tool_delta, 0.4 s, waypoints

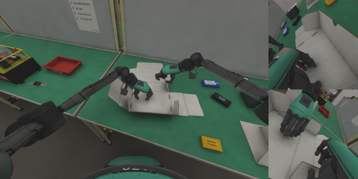R 183 475 453, -15 99 4, -96 -15 25, 23, tips 17 21 105, 16 76 108, 7 43 74, -10 40 66, -21 39 60. L 47 512 352, 1 100 1, -100 1 4, 41, tips 15 -22 124, 21 -74 125, 4 -82 125, -12 -80 121, -28 -82 109. Base. Head 0 46. Camera 529, 0 77 63, 100 0 0

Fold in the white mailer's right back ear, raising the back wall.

R505531542506500500505t499496502i500499500m500500500r500500500l500500499 L502504519497501500503t502503500i500492501m500507501r500500500l500501500 B500500499 E500500
